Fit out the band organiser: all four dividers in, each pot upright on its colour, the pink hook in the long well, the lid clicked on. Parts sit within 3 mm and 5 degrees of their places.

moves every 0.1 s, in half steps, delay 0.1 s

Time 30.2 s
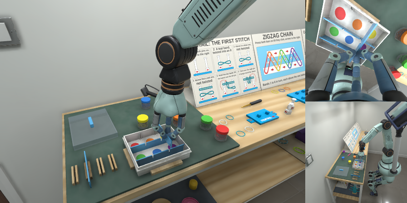C530 R510590354496600499591504542000t500491647i506505645m495504646e560469311

R496510498500498500500
R499512498
R500514500
R500516503
R500514503500500503500
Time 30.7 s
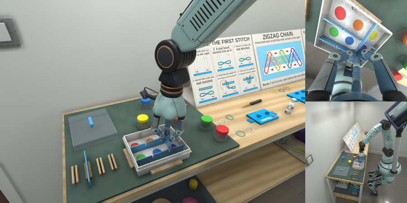C530 R509593354496600499590504543000t500491647i506505645m495504646e558470313

Rt500514492m514491490
R500502500
hold
hold
R500508500
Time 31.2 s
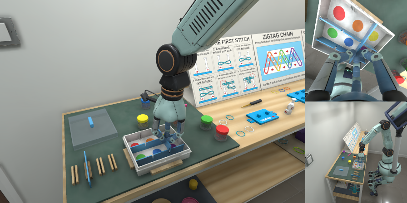C530 R509595355494600499590505543000t500491646i506505645m495505646e558470313

R501516502500500503500
R501520502
R500520500
R500516500
R500512500
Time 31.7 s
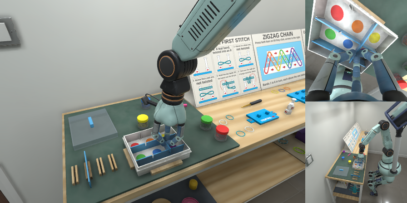C530 R509599355493600499590507543000t500491646i506505645m495505646e556471315

hold
hold
Rt500510495i489493493m510492493
R500500500t500503498i496497498m504497498
Rt500499500i501500500m499500500
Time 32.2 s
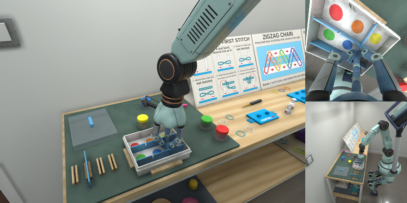C530 R509600355493600499590507543000t500491646i506505645m494505646e556472316

Rt500497500i503501500m497502500
Rt500497500i503501500
Ri502501500
Rm498501500
R500498500
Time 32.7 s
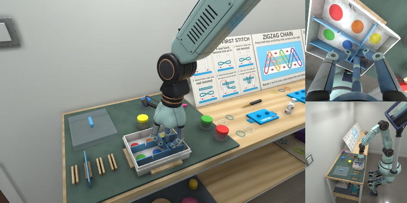C530 R509600355493600499590507543007t500487647i509507646m492506646e556472316

R500484500
R497466497m498501500
R485452492i501500500m498500500
R467450484499500498500i502500501
R434466470500500497500
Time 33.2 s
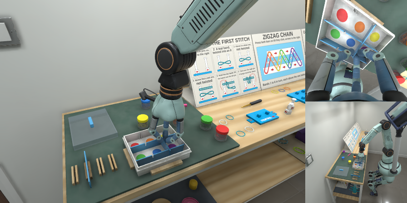C530 R507592353493600499590507543010t500487647i510507646m489507646e559470312

R406484457500500497500i502500501m499500501
R393494448499500496500
R389498446499500496500
R387500445500500497500t500499500
R389500446500500497500
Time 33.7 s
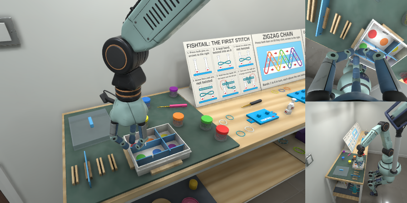C530 R481589341498600499590502543011t500487647i512507647m488507647e549472313

R398502451
R411504456500500500500
R434514467
R459526480500500500500
R482528492
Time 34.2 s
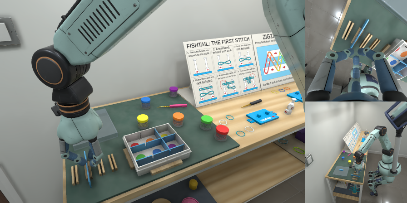C530 R457591329500600500590500543012t500486647i512507647m488507647e531480313

R495522497
R500512500498500501500
hold
hold
hold
R500514503500502500500t500496500i504502500m496502500
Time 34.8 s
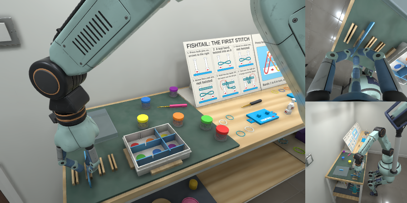C530 R456595328500600500590500543012t500486647i512507647m488507647e527483313

R500528503
R500530503i503502500
R500524503501500502500
R501514502
hold
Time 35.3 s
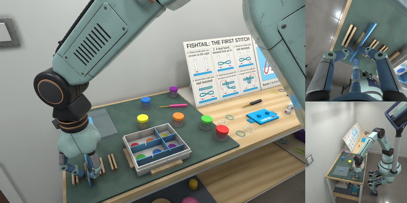C530 R456600329500600500591500542020t500482647i515509647m484509647e525485314

R500500500
hold
Rt500505500i495497500m505497500
hold
Rt500505500i495497500m505497500
Rt500505500i495497500m505497500
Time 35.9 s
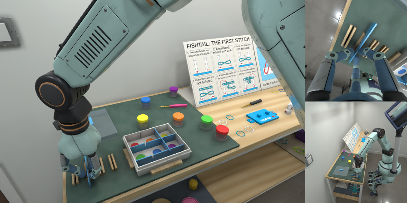C530 R456601329500600500591500542012t500486647i512507647m488507647e524485314

Rt500505500i495497500m505497500
Ri494497500m505497500
Rt500502499i498498499m504497499
Rt500506496i493495495m507495495
Rt500512494i488491491m512492491
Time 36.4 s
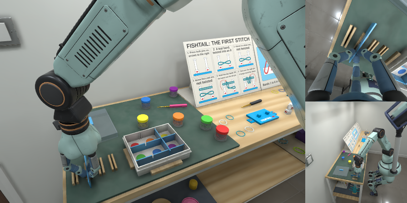C530 R456601329500600500591500542004t500489647i507505648m493505648e525485314

Rt500515492i483490488m516490488
hold
Rt500513493
Ri485490489
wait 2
R500484500
R500464500
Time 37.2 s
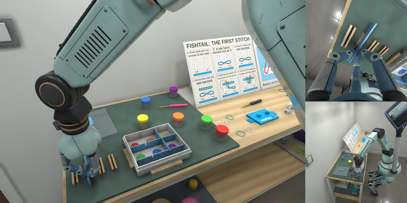C530 R456601329500600500591500542000t500491646i506504646m494504646e525485314

R503448500
R511442504
R539452517
R569466533498500501500
R593482546498500504500
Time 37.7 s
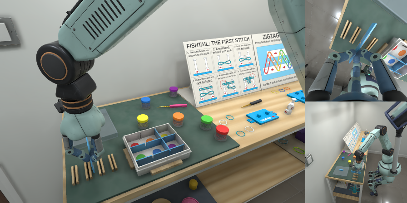C530 R462588331499600500591501542000t500491646i506504646m494504646e533479313

R607494552
R611500551500502503500
R605504549
R589508541501500502500
R567512531
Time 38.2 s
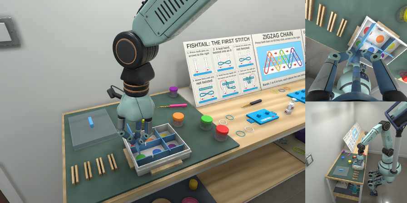C530 R490587345495600499591505541000t500491646i506504646m494504646e553471312

R537518518500500500500
R514520507
R504512502
R501504502
hold
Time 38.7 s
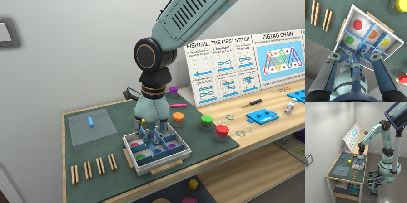C530 R497590348494600499591505541000t500491646i506504646m494504646e556470312

hold
R499506498
R498510501
R498514501
R500514500
R500514500
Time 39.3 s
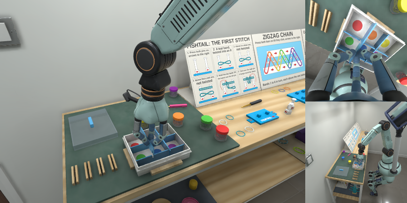C530 R497592349495600499591505541000t500491646i506504646m494504646e555471313

R500514503
hold
hold
hold
R500508500
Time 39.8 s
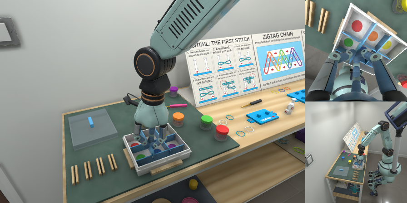C530 R497595349495600499591505541000t500491646i506504646m494504646e553472314

R498516501501500502500
R498520501
R500520500
R500518500
R500512500
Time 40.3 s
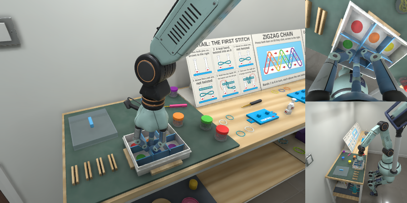C530 R497599349494600500591506541000t500491646i506504646m494504646e551473316

R500506500
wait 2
R500502500t500507497i492495495m508495495
R500500500t500500501i499500500m501500500
Rt500498500i502501500m498501500
Rt500496500i503502500m497502500
Rt500497499i503501499m497501499
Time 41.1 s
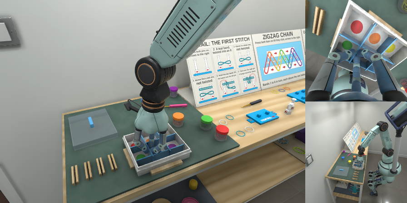C530 R497600349494600500591506541004t500488647i507506647m493506646e550473316

hold
Rm498501500
hold
R500498500t500501500m498501501
R502486499m498501501
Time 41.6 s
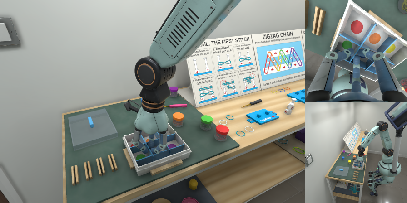C530 R497600349494600500591506541009t500486647i510507646m491507645e550473316

R502474499i501501501m498501501
R500472500t500499500i502501501
R500478500t500499500m499500500
R500488500
Ri501500500m499499500
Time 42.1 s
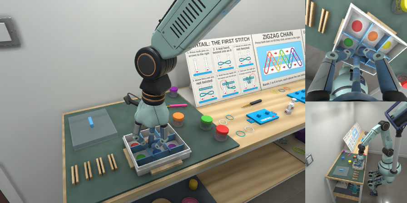C530 R497594349494600500591506541011t500486647i511507647m489508646e554471314

hold
hold
R500486500t500488500i511506500m489506500
R505470503500498500500t500480500i518510500m482510500
R531464510500496500500m484509500
R560466519500492497500
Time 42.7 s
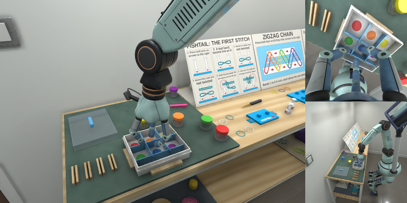C530 R498590350494600500590506542039t500471647i523514647m477513646e556470312

R586478528500490497500
R603492535500488497500
R611498538502486496500
R612500537502486493500
R612500537502486493500
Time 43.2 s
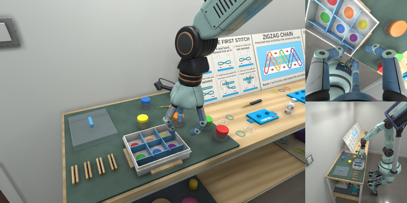C530 R524586358496600499585504552052t500466647i530517647m470517646e566467306

R611500538500486494500
R605502535500486494500
R598502533500488494500
R578508528500490494500
R555518521502492496500
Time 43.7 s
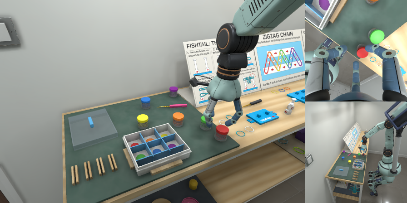C530 R552586368498600499579502562052t500466647i530517647m470517646e568466303

R532522512502496496500
R511520504
R502512499
hold
hold
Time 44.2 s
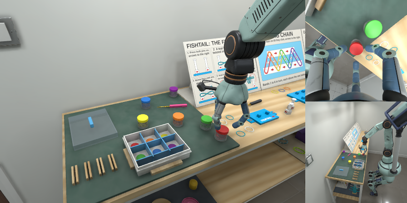C530 R558591370500600500577500564052t500466647i530517647m470517646e568467308

R501514502
R501528502
R500530500
R500526500
R500514500
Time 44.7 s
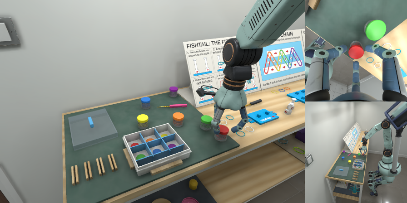C530 R558596370500600500577500564052t500466647i530517647m470517646e567468311

hold
hold
Rt500505500i496497500m504498500
hold
Rt500505500i496497500m504498500
Rt500505500i495498500m504498500
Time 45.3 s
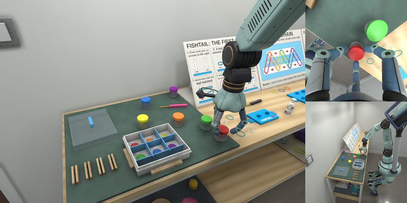C530 R558597370500600500577500564046t500470647i527515647m473515646e567469313

Rt500505500i495498500m504498500
Rt500505500i495498500m504498500
Rt500502499i497498499m503498499
Rt500505498i493495497m507496497
Rt500508496i489493494m511494495
Rt500509497
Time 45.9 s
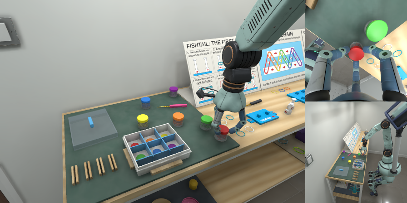C530 R558597370500600500577500564038t500474647i523514647m476514647e567469313

Ri489494496
Rt500508497
Rm510494496
hold
hold
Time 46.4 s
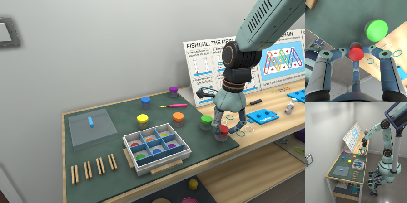C530 R558597370500600500577500564037t500474646i523513646m477514646e567469313

R500482500
R500462500
R499440498
R489430496500496500500
R457440493500482500500
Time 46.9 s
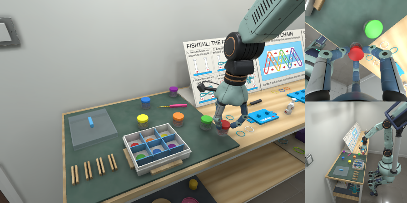C530 R558589370500600500577500564037t500474646i523513646m477513646e568467306

R420460488498468501500
R390480484498456501500
R376494484498450501500
R369500482498448501500
R367502479498446501500
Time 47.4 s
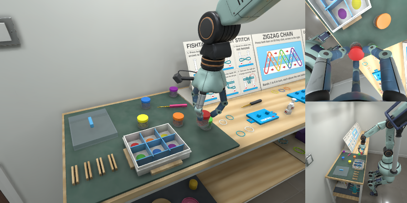C530 R535579367500600500553500585037t500474646i523513646m477513646e568466303

R367502479500446503500
R370502479500448503500
R377502481498450501500
R384504483498452501500
R406510487500462503500
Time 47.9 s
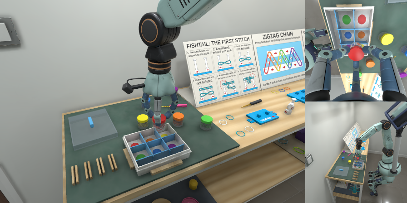C530 R500579361501600500506500600037t500474646i523513646m477513646e557470313

R430518490498472504500
R462524493498484504500
R485524498500494503500
R497514500
hold
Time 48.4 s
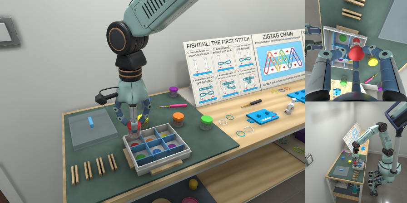C530 R484584358500600500484500599037t500474646i523513646m477513646e547475318

hold
hold
R498516501500498500500
R498532501
R500544500
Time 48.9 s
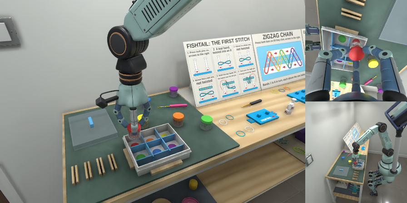C530 R484587358499600500483500599037t500474646i523513646m477513646e546475318

R500546500
R500538500
R500524500
R500512500
R500504500502500499500
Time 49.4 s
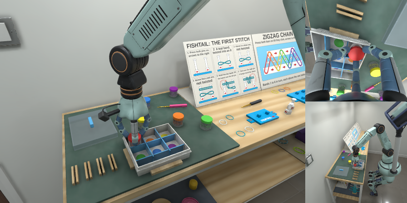C530 R484597359499600500483500599037t500474646i523513646m477513646e542478322

hold
hold
R500500500t500506498i492496497m507495497
Rt500502499i497499499m502498499
R500498500t500499500i501501500m499501500
Rt500497500i503501500m498502500
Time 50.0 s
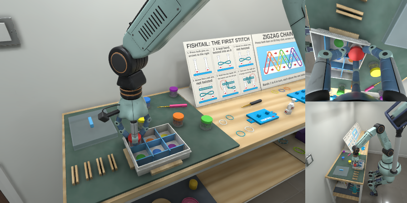C530 R484596358500600500483500599038t500474646i523513647m476514646e542478322

R500500500t500496500i503501500m497502500
Ri502501500m498501500
R500498500i502501500m499500500
R500486500t500499500i501501500
R501474502
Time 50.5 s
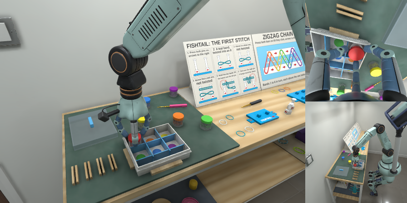C530 R484596358500600500483500599046t500469646i527515647m473515646e542478321

R502462511500496500500
R504456529500492500500
R509466559500484500500m500501500
R516482585499478498500
R517494592499476498500
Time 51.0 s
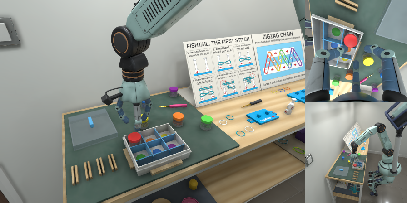C530 R486586368500600500474500597046t500469646i527515647m473516646e545477321

R514502583500478500500
R511510565501482502500
R508518546503488500500
R503520524502494499500
R499518508
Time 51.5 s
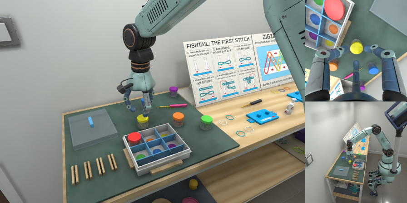C530 R489589386500600499459500591047t500469646i527515647m473516646e542483330

hold
hold
hold
hold
R500516497t500497500i502502500m497501500
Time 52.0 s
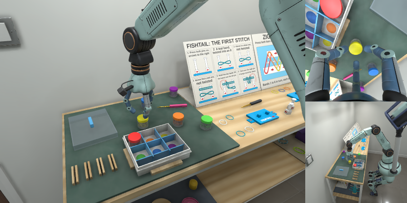C530 R489591386500600500458500591047t500469646i527515647m473516646e541484332

R500530497
R502530499i502501500
R500524500
R500516500
hold
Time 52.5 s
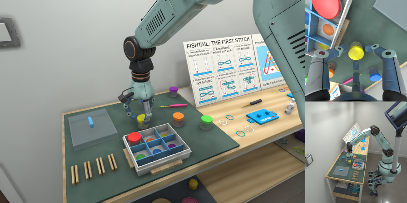C530 R489597386500600500458501591052t500466646i529517647m470517646e540486333

hold
hold
Rt500505500i495497500m504498500
hold
Rt500505500i495497500m504498500
Rt500505500i495497500m504498500
